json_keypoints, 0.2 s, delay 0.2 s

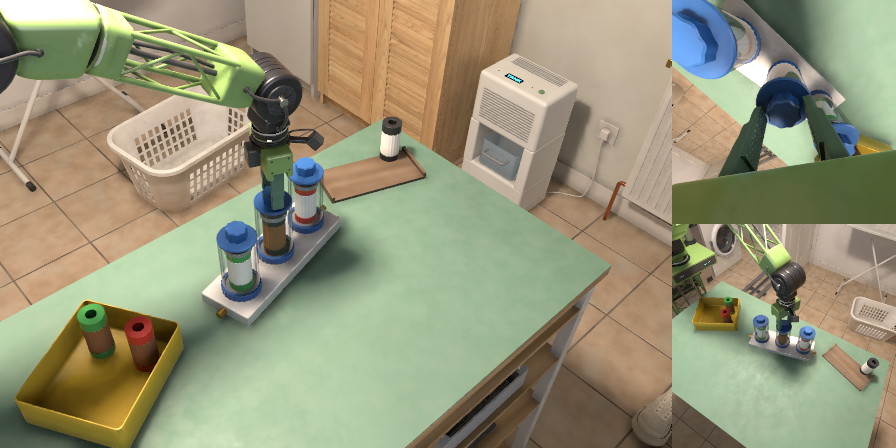R 1005 -45 181, 0 0 -100, -24 -97 0, 48. Base. Camera 520 -896 1054, 43 58 -69, 82 -58 3
{"arm": {"points": [1005.4, -45.9, 301.4, 1013.7, -12.2, 181.6, 997.2, -78.5, 181.3]}, "base": [0.0, 0.0, 0.000]}

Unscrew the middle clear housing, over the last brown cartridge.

{"arm": {"points": [1005.1, -45.9, 301.6, 1019.6, -14.4, 181.8, 990.9, -76.4, 181.5]}, "base": [0.1, 0.1, 0.000]}
